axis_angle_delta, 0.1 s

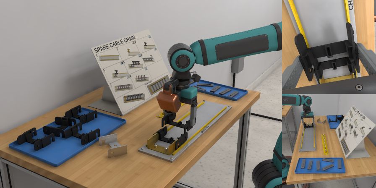R 298 287 924, 0 0 -100, -97 -24 0, 93. Camera -521 1189 1504, 70 -61 -37, -67 -75 -2

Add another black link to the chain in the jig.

position: 0.0 0.1 -1.5; rotation: -0.02 0.12 0.99 0.5; gripper: 8.3
